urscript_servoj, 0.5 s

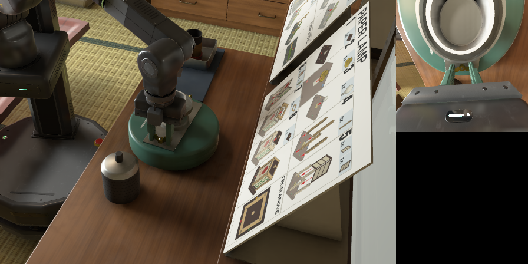R joints -56 57 51 0 72 72, 484 511 80, 0 0 -100, 27 96 0, 33. Torso joints 364. Camera 1293 582 849, -74 2 -68, -2 100 5
servoj([-0.9739, 0.9869, 0.8973, 0.0037, 1.2538, 1.2511])
rq_move(179)
set_torso([0.364])

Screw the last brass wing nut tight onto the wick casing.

servoj([-0.9729, 0.9847, 0.9015, 0.0027, 1.2506, 2.0083])
rq_move(144)
